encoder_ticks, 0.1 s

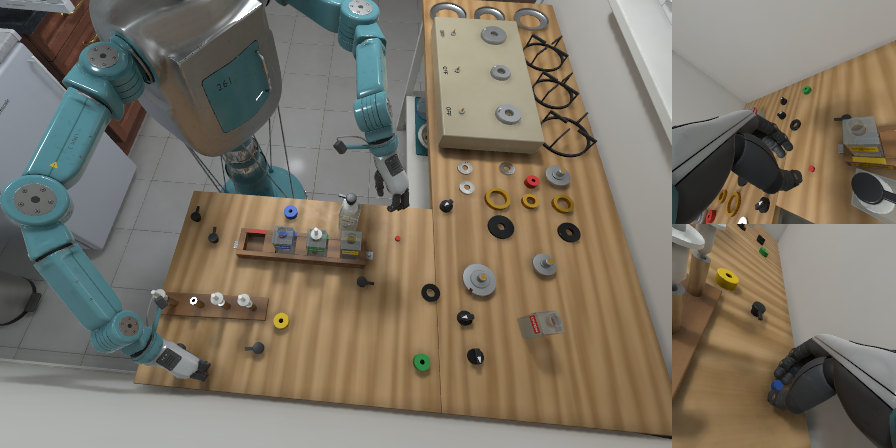R joints 82 72 -113 58 137 -24 -44, 497 -596 15, 0 0 -100, 100 4 0, 19, tips 15 30 124, 23 65 125, 6 63 125. L joints 93 3 -86 57 61 -63 43, 647 -25 189, 0 0 -100, -96 28 0, 30, tips 15 -24 124, 24 -69 126, 6 -70 126. Torso joints 319. Base. Camera 786 -422 893, -25 34 -90, 80 61 1
2978,2862,765,2711,3609,1775,1548,19,15,30,124,23,65,125,6,63,125,3107,2078,1069,2691,2738,1335,2540,30,15,-24,124,24,-69,126,6,-70,126,319,0,0,2048

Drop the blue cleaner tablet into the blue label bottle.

2978,2862,765,2712,3609,1777,1548,11,16,35,122,23,62,124,6,60,124,3107,2079,1069,2692,2738,1335,2541,30,15,-24,124,24,-69,126,6,-69,126,319,0,0,2048
